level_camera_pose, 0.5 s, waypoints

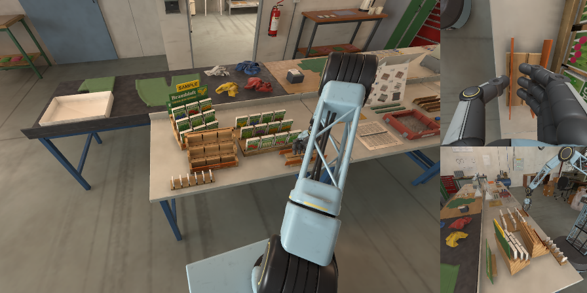R 478 886 770, -2 100 8, -19 -9 98, 15, tips 0 -20 176, 30 19 178, 0 18 178, -30 19 178. Base. Camera 982, 0 73 68, 100 0 0
R620721442498600508481491598015t500500500i500500500m500500500r500500500 B500500500

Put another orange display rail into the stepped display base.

R624724443497600509481491598015
